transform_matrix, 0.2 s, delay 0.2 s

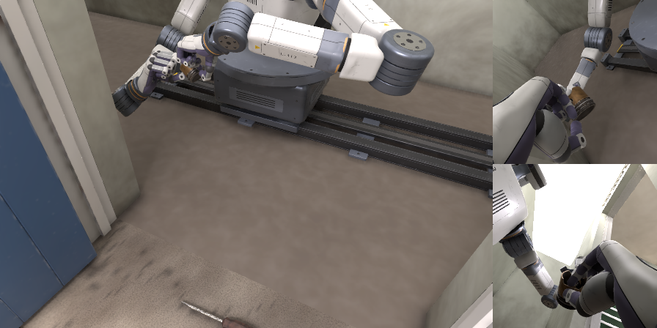R 396 117 331, -72 70 3, 1 -3 100, 1, tips 15 31 123, 18 48 120, 6 45 63, -10 43 56, -22 41 51. L 394 170 335, 12 -26 -96, -5 96 -27, 0, tips 17 -33 106, 20 -50 102, 6 -43 74, -10 -40 66, -21 -39 60. Base. Camera 744 891 746, -42 -61 -67, -82 57 1
right matrix: -0.696 0.012 -0.718 0.396 -0.718 -0.032 0.696 0.117 -0.015 0.999 0.031 0.331; gripper: 0.001; thumb: 0.015 0.031 0.123; index: 0.018 0.048 0.120; middle: 0.006 0.045 0.063; ring: -0.010 0.043 0.056; little: -0.022 0.041 0.051
left matrix: -0.991 -0.047 0.122 0.394 -0.077 0.962 -0.263 0.170 -0.105 -0.270 -0.957 0.335; gripper: 0.000; thumb: 0.017 -0.033 0.106; index: 0.020 -0.050 0.102; middle: 0.006 -0.043 0.074; ring: -0.010 -0.040 0.066; little: -0.021 -0.039 0.060
base: 0.000 0.000 0.000

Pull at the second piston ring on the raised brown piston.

right matrix: -0.697 0.013 -0.717 0.395 -0.717 -0.035 0.696 0.118 -0.016 0.999 0.034 0.331; gripper: 0.000; thumb: 0.021 0.067 0.105; index: 0.022 0.027 0.107; middle: 0.006 0.044 0.063; ring: -0.010 0.044 0.055; little: -0.021 0.041 0.051
left matrix: -0.992 -0.046 0.122 0.394 -0.077 0.962 -0.262 0.169 -0.105 -0.269 -0.957 0.334; gripper: 0.006; index: 0.016 -0.065 0.110
